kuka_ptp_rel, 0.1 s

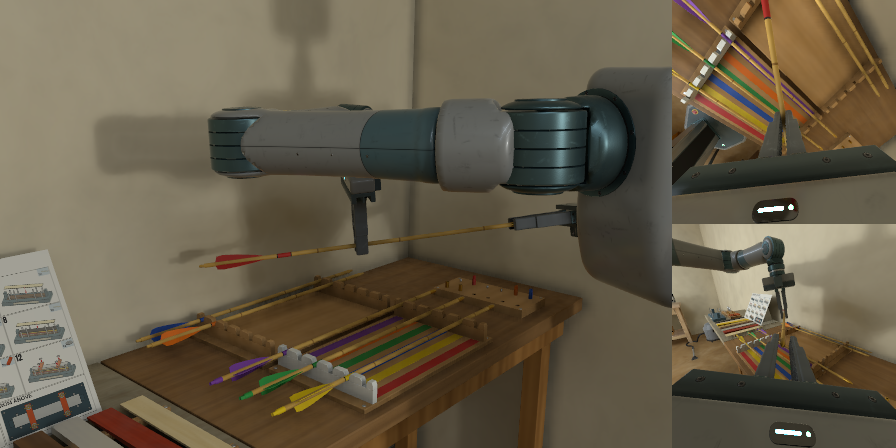R joints 13 18 2 116 93 -77 -38, 541 -95 248, 24 97 -10, 95 -25 -18, 20. L joints 87 47 -88 105 86 -81 -45, 623 227 209, 11 -13 -99, 96 -23 14, 7. Torso joints 824. Base. Camera -620 803 581, 90 -38 -23, -39 -92 0

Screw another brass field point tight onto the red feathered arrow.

R: PTP_REL {A1 -0.04, A2 -0.33, A3 0.35, A4 0.07, A5 -0.12, A6 -0.49, A7 -11.98}
L: PTP_REL {A1 0.14, A2 -1.61, A3 -0.27, A4 -3.04, A5 2.33, A6 -2.42, A7 -1.57}
L: GRIP(0.5)
